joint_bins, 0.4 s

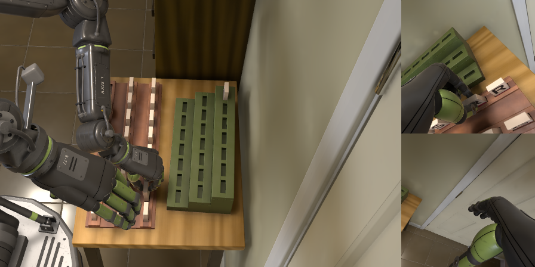R joints 106 46 -73 116 77 -98 67, 454 -158 489, 0 0 -100, 100 0 0, 96, tips 15 -12 123, 21 106 124, 4 106 125, -13 107 122, -28 104 102. L joints 62 29 -104 97 20 -69 99, 477 95 55, 0 0 -100, -99 -12 0, 1, tips 15 -33 124, 16 -56 125, 6 -44 74, -10 -40 66, -22 -39 59. Torso joints 452. Base. Camera 614 -509 1235, -2 55 -83, 99 13 6

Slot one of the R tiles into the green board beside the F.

128 128 128 128 128 128 128 255 128 128 128 128 128 128 128 128 128 128 128 128 128 128 128 153 148 135 151 153 122 111 1 128 124 127 129 131 127 128 128 125 128 128 125 129 128 126 128 128 128 128
